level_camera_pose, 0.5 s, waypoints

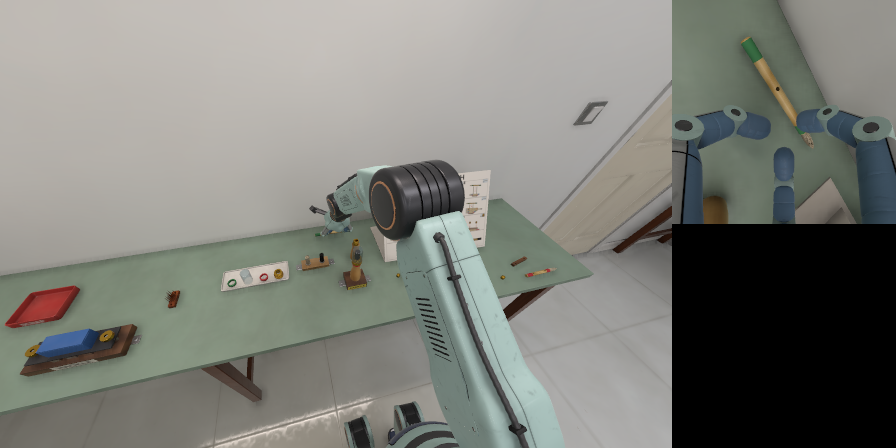R -7 634 631, -10 88 46, 75 -24 62, 25, tips 0 -21 132, 18 10 141, -18 10 133. Base. Camera 698, 0 70 72, 100 0 0
R498658408490588546575476562025t500500500i500500500m500500500 B500500500

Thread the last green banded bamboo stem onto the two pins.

R499665411490588546575476562029i505503505
